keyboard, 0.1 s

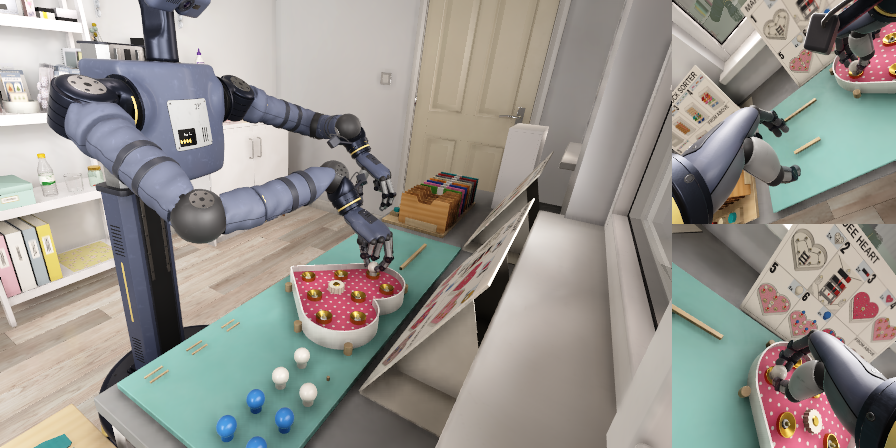R 112 414 762, 5 100 -2, 84 -5 -54, 16, tips 15 31 124, 23 62 125, 5 61 125, -10 43 55, -22 42 50. L 122 346 995, 0 100 0, -84 0 54, 56, tips 15 -11 124, 24 -82 126, 6 -82 125, -10 -40 66, -22 -39 59. Base. Camera 489, 2 39 92, 100 -6 0

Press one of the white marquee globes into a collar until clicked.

R> r3 x14 thumb -1 -14 4 index 1 5 2 middle 0 5 3 L> x1
